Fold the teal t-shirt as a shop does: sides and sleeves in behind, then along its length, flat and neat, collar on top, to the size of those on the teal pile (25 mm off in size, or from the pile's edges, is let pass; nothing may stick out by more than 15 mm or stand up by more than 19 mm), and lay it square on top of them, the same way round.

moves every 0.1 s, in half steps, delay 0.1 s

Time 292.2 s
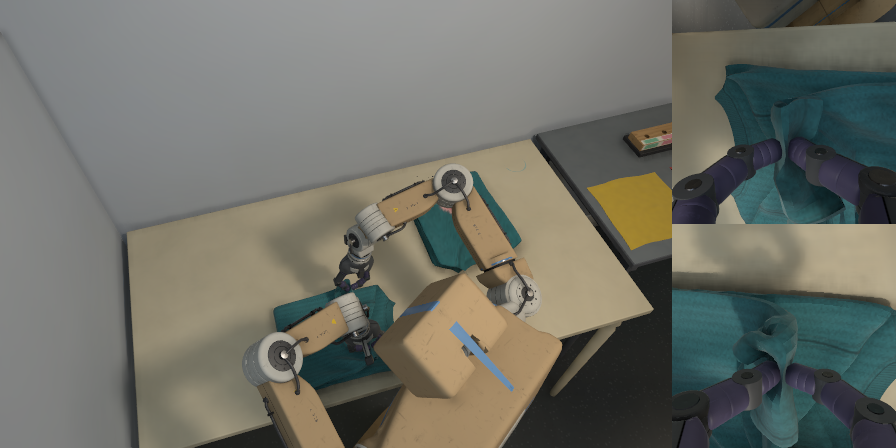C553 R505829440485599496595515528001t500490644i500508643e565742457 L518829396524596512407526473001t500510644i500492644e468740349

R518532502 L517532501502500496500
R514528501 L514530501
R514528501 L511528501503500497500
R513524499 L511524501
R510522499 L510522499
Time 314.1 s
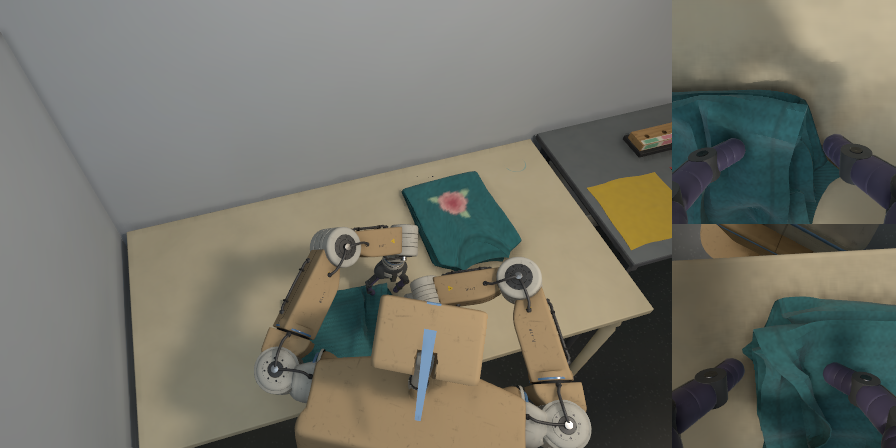C553 R540845401490599498402490482054t500464646i500535647e595753397 L530845447489599498598511518054t500535646i500465647e496751420

R503518495 L502516498e501524506
R501512496t500501500i500499500 L501512496t500499500i500501500e504512501
R502506498500500502500t500506499i500491499 L502506498t500495499i500508499e504510501
Rt500514497i500479495 Lt500490498i500517497
R502506498498500502500t500524494i500465489 L500506498498500502500t500481495i500530492
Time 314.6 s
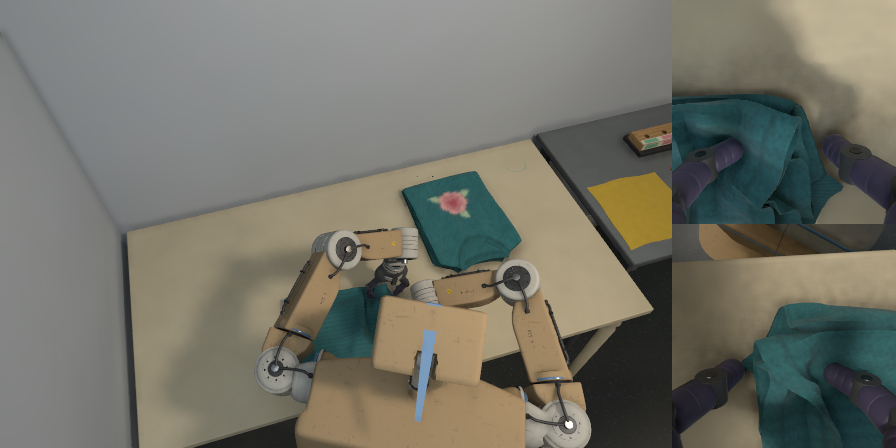C553 R540849401489599498402489482050t500466645i500533646e595755397 L530849447489599498598511518051t500533646i500466646e496754420

R502504498t500530489i500459482 Lt500472490i500542483
R503500497500500502500t500521493i500471488 L503502495500500502500t500476491i500536485
R502498498501500504500t500511497i500486495 L501500496500500502500t500487496i500518494
Rt500505500i500493500e508494500 L501498496500500502500t500495501i500505501
R500498498499500504500t500497503i500505504 L500498498499500504500t500498502i500502502
